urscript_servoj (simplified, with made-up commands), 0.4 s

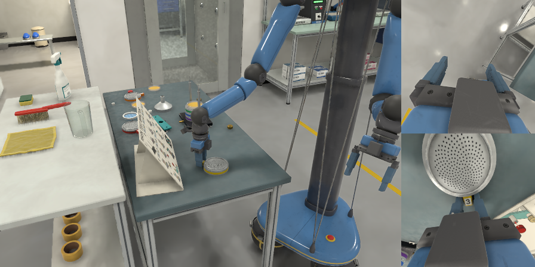R joints 14 26 50 0 -76 -119, 556 -330 16, 0 0 -100, 96 27 0, 28. L joints 17 9 109 11 -94 -22, 548 318 225, 43 -6 -90, -14 -99 0, 93. Torso joints 779. Base. Camera 1448 486 822, -65 -59 -48, -66 75 -2
right: servoj([0.2363, 0.4491, 0.8765, -0.0008, -1.3292, -2.0827])
right: rq_move(178)
left: servoj([0.3017, 0.1503, 1.9107, 0.1877, -1.6452, -0.3857])
left: rq_move(2)
set_torso([0.779])
set_base([0.000, 0.000, 0.0000])

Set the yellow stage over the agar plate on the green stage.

right: servoj([0.2367, 0.4483, 0.8750, -0.0009, -1.3259, -2.0831])
right: rq_move(254)
set_base([0.000, 0.000, -0.0003])
